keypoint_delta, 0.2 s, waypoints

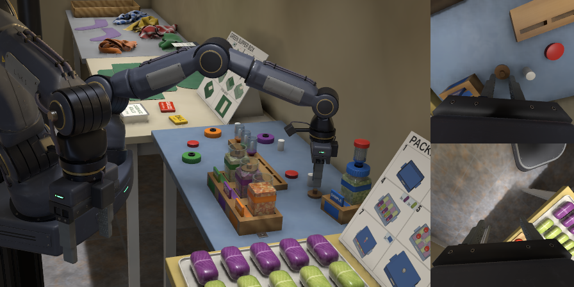R -185 505 785, 0 100 0, 47 0 88, 76. L 302 692 1417, 0 100 0, 11 0 99, 28. Base. Camera 742, 1 39 92, 100 -3 0

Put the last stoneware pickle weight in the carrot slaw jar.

R500500500 L499510500501500500501500500 B500500500
